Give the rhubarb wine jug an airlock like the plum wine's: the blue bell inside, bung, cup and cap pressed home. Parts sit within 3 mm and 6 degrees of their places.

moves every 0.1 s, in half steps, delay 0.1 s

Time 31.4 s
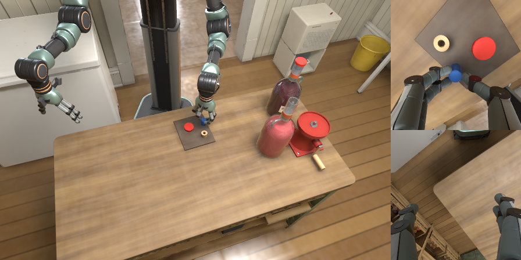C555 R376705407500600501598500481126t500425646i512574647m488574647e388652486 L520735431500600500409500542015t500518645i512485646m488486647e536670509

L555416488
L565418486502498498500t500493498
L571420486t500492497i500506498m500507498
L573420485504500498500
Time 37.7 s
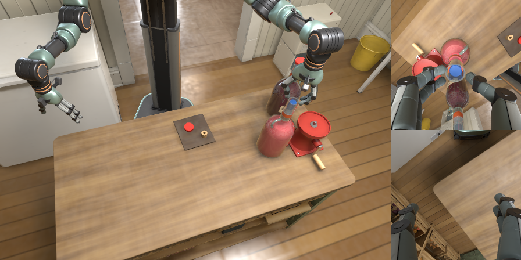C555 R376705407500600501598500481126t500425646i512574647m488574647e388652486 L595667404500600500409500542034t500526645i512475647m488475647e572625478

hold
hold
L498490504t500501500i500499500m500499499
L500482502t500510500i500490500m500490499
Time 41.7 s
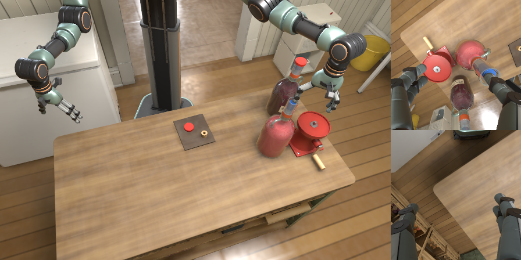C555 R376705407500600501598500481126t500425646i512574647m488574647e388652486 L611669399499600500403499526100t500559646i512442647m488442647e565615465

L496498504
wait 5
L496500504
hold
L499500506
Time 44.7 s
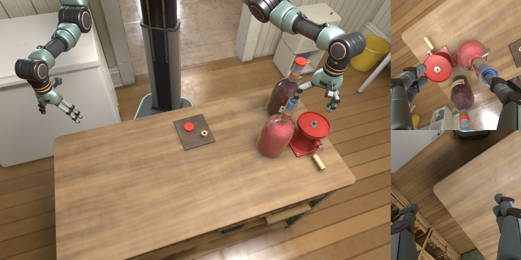C555 R376705407500600501598500481126t500425646i512574647m488574647e388652486 L610669400500600499403500526101t500560645i512442647m488442647e566617466

L498500504
hold
hold
Lt500499501
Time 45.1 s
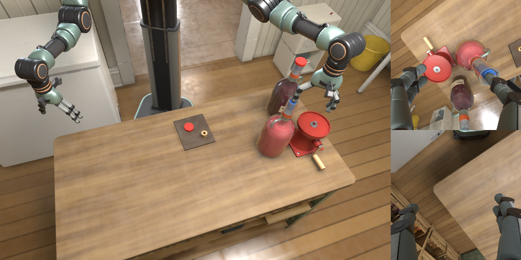C555 R376705407500600501598500481126t500425646i512574647m488574647e388652486 L610669400500600499403500526101t500560645i512442647m488442647e566617466

hold
Lt500498501
Lt500498500
L500500504
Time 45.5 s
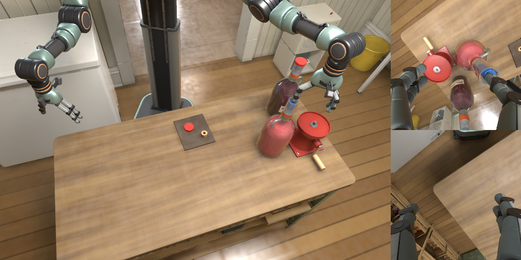C555 R376705407500600500598500481126t500425646i512574647m488574647e388652486 L610669400500600499403500526101t500560646i512442647m488442647e566617466

hold
L502500502
hold
L500498504
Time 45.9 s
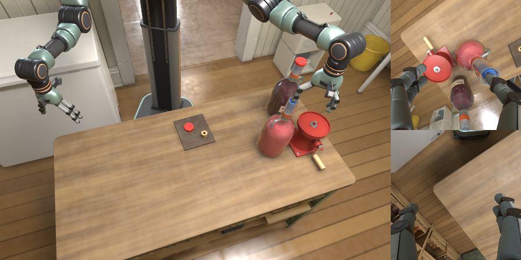C555 R376705407500600500598500481126t500425646i512574647m488574647e388652486 L611669400499600499403499526101t500560645i512442647m488442647e565616465

L500496504
L500492504t500497501
L498484504
L496478504t500499500
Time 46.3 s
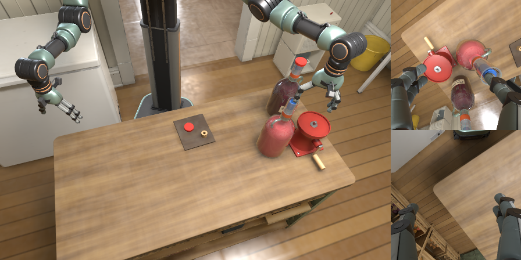C555 R376705407500600501598500481126t500425646i512574647m488574647e388652486 L611668400500600499403500526099t500558646i512442647m488442647e566616466

L496476504t500501500
L496478504
L496486504t500502500
hold
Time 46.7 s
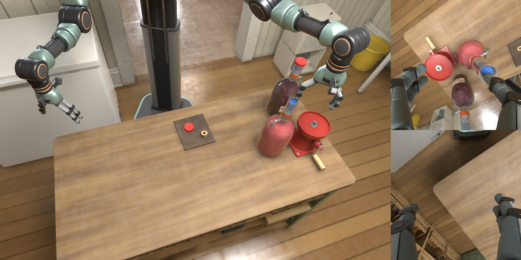C555 R376705407500600500598500481126t500425646i512574647m488574647e388652486 L611664400500600499403500526099t500558646i512442647m488442647e566615466

hold
L495484509504500498500
L489472513509500495500t500496500i500503500m500504500
L477480531513500492500t500488500i500511500m500512500
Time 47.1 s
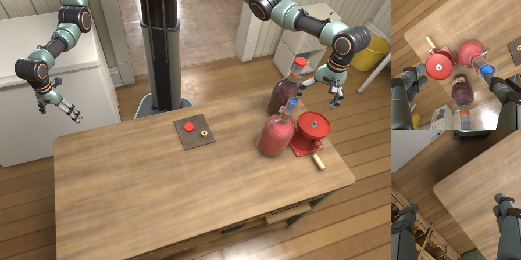C555 R376705407500600501598500481126t500425646i512574647m488574647e388652486 L611662400501600501403501526100t500559646i512442647m488442647e565614465

L466498550513500492500
L461512561513500494500i500511500m500512500
L455524566512502497500t500495500i500511500m500512500
L447536567510502499500i500511500m500512500
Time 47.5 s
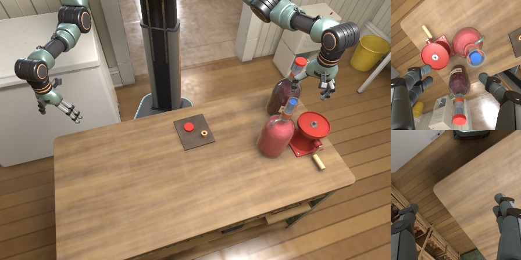C555 R376705407500600501598500481126t500425646i512574647m488574647e388652486 L604663410507599511404503526077t500548646i512454647m488455647e572623478

L437544566508500501500t500495500i500510500m500505500
L427552563508500501500t500493500i500505500m500505500
L418558554506502501500t500492500i500503500
L414558542504502504500t500500499i500503500m500504500
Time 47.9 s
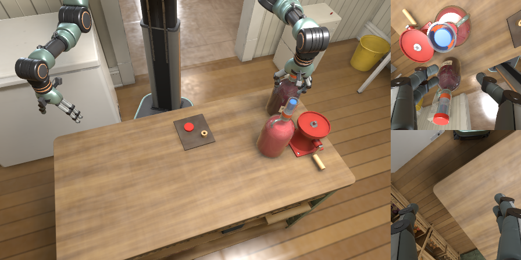C555 R376705407500600501598500481126t500425646i512574647m488574647e388652486 L590673423508598517404503528061t500542646i512464647m488463647e580622493

L411558531t500497499i500506499m500505499
L408560519498500504500t500499500i500501500m500501500
L409560511498502504500t500494500i500502500m500502500
L408560507496502504500t500497500i500498500m500498500
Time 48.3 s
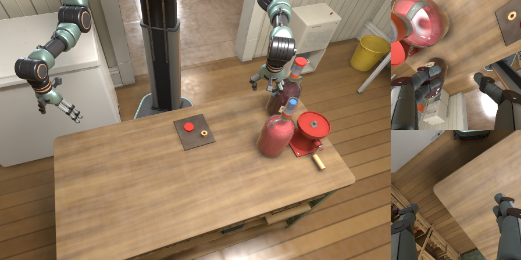C555 R376705407500600501598500481126t500425646i512574647m488574647e388652486 L571686427507598518404501529055t500539645i512467647m488467646e577632496

L408560505496502502500m500498500
L410560505496502502500
L410560503494502503500
L412560502494502503500
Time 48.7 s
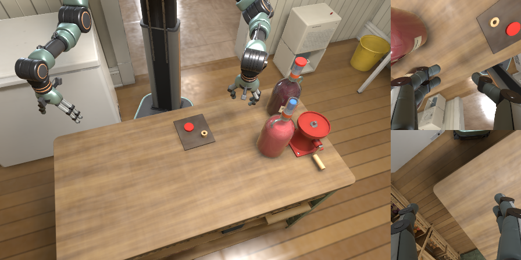C555 R376705407500600501598500481126t500425646i512574647m488574647e388652486 L552700427505599516405500530054t500536645i512466647m488465646e563650497

L410560503492502503500
L412560502492502503500
L412562502492502503500
L408562503492502503500
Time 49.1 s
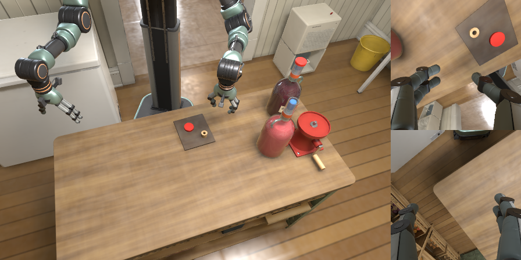C555 R376705407500600501598500481126t500425646i512574647m488574647e388652486 L533714427503599511405499532054t500536645i512465647m488465646e545664499

L410560503492502503500
L411560500490502503500
L414560502490502501500
L420554501492502501500
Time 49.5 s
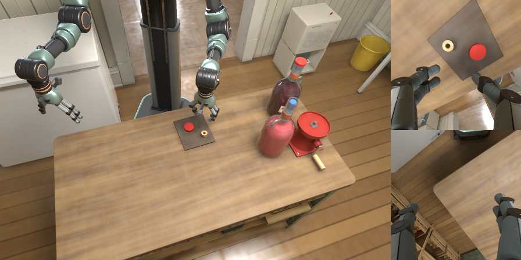C555 R376705407500600501598500481126t500425646i512574647m488574647e388652486 L514728426501600504406499533054t500536645i512465647m488465646e525672503

L440540501492500503500
L460526501
L480514502496500500500
hold
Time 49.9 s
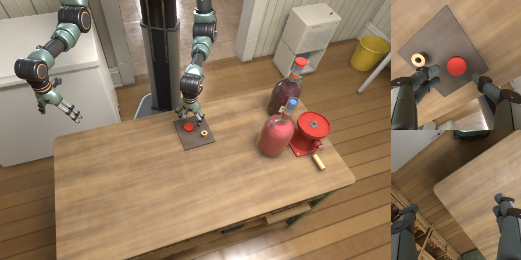C555 R376705407500600500598500481126t500425646i512574647m488574647e388652486 L502736426500600501406500533054t500536645i512465647m488465646e516674504

hold
hold
hold
hold
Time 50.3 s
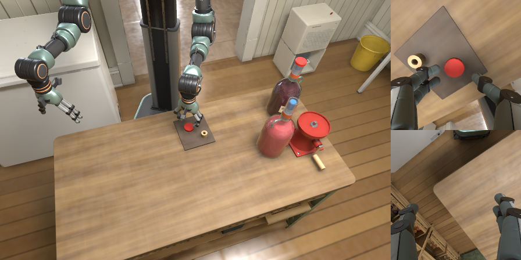C555 R376705407500600501598500481126t500425646i512574647m488574647e388652486 L502736426500600500406500534054t500536645i512465647m488465646e516674505

L502498502
L504498500
hold
hold
hold
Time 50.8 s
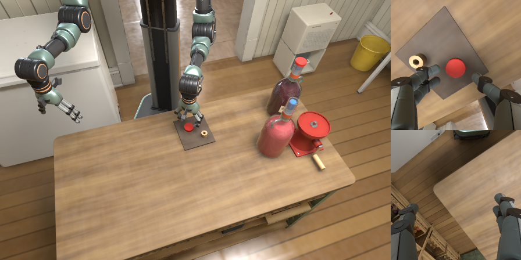C555 R376705407500600501598500481126t500425646i512574647m488574647e388652486 L502736426500600500406500534054t500536645i512465647m488465646e516674504

L498510504
L498522504
L500534504
L500538502t500496500i500504500m500504500
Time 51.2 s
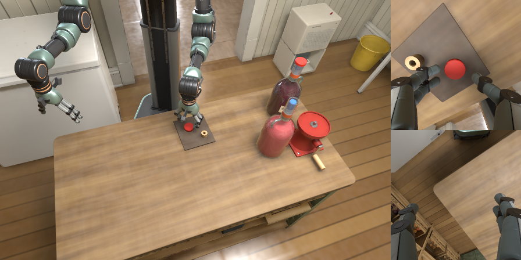C555 R376705407500600500598500481126t500425646i512574647m488574647e388652486 L502740426500600500406500534054t500536645i512465647m488465646e516674504

L500534502t500495500i500505500m500505500
L500524502t500495500i500505500
L500512502t500495500i500505500m500505500
Lt500495500i500505500m500505500
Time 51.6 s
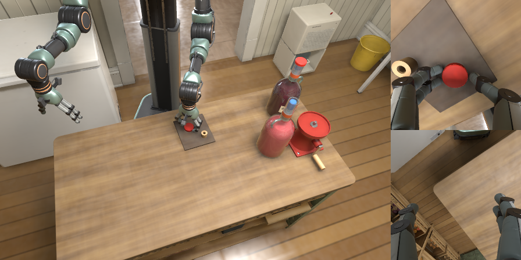C555 R376705407500600500598500481126t500425646i512574647m488574647e388652486 L502746426500600500406500534044t500531645i512470647m488470646e515673504

Lt500495500i500505500m500505500
Lt500499500i500505500m500500501
Li500501500m500501500
Lt500491498i500506499m500507499
Lt500482495i500512497m500512497
Lt500476492i500516495m500517495
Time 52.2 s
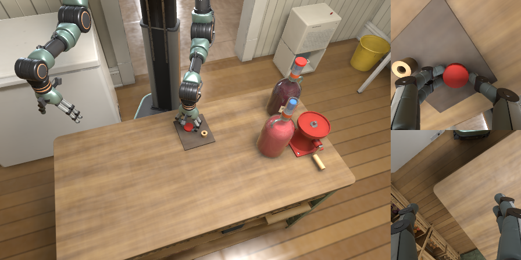C555 R376705407500600500598500481126t500425646i512574647m488574647e388652486 L502746426500600500406501534039t500529645i512473647m488472647e515674504

Lt500479493i500517495m500517495
Lt500478493i500518495m500518495
L498498504
L500482504m500518495
L506462501500500502500
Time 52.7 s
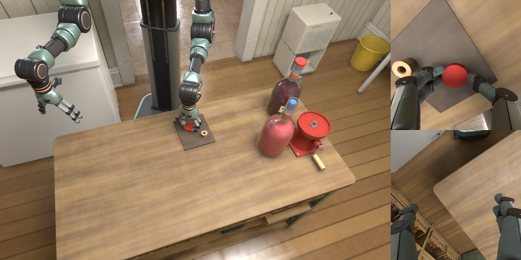C555 R376705407500600500598500481126t500425646i512574647m488574647e388652486 L502746426500600500406500534037t500527645i512474646m488473646e515674504

L524440497500502502500
L544424495500502502500
L560418493500502502500
L569420490
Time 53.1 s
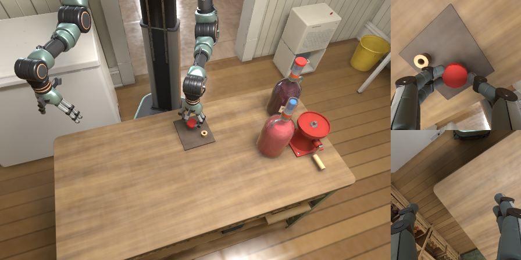C555 R376705407500600501598500481126t500425646i512574647m488574647e388652486 L509732425499600499406499535037t500527645i512474646m488473646e526672504

L573422489502502502500
L575422489
L575420489500502502500
L573420489502502500500
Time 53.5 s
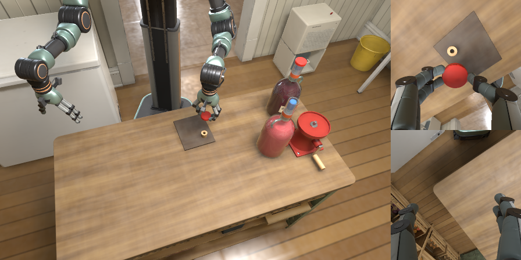C555 R376705407500600501598500481126t500425646i512574647m488574647e388652486 L525716423498600500407498536037t500527645i512474646m488473646e545664500

L573420489502502500500
L571420490502502500500
L571418490502502498500
L571418490502504498500
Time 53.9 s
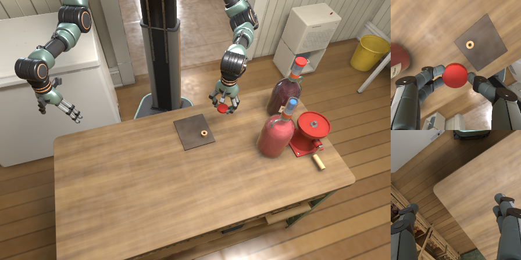C555 R376705407500600501598500481126t500425646i512574647m488574647e388652486 L541699420498600502407498537037t500527645i512474646m488473646e563650495

L573420491
L573420491502502498500
L573422489
L575424489500502496500
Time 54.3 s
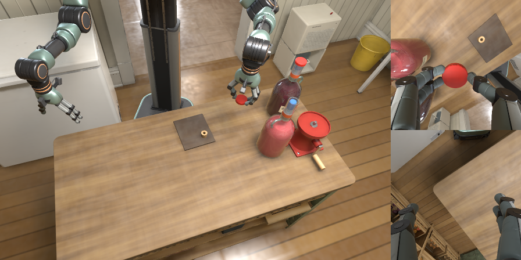C555 R376705407500600501598500481126t500425646i512574647m488574647e388652486 L557682418500600503408498539037t500527645i512474646m488473646e575632493

L577430489500502496500
L581434488500502496500
L589440486500502496500
L591452485498502498500
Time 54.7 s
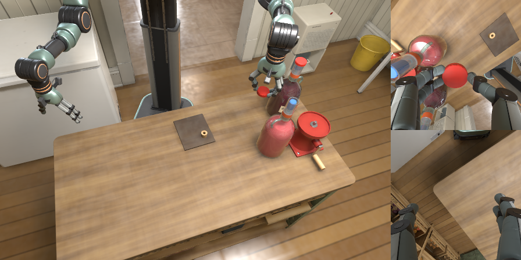C555 R376705407500600501598500481126t500425646i512574647m488574647e388652486 L575667414502600503409501540037t500527645i512474646m488473646e580621491

L591470483496502498500
L585484484496502498500
L567494488496502500500
L541500493
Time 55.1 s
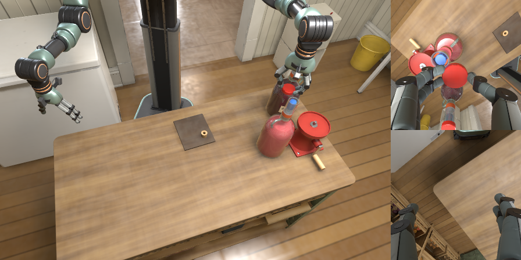C555 R376705407500600500598500481126t500425646i512574647m488574647e388652486 L594662410502600500409501542037t500527645i512474646m488473646e579619487

L518500498
hold
hold
L498498504
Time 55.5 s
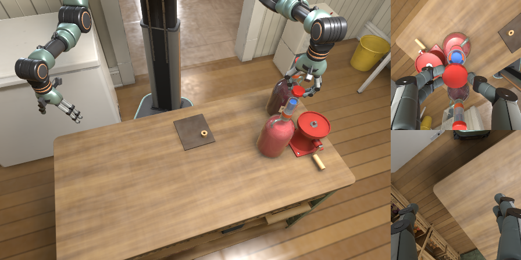C555 R376705407500600501598500481126t500425646i512574647m488574647e388652486 L598662409501600500409501542037t500527645i512474646m488473646e578620485

hold
L498498502
L493500495
L488502485
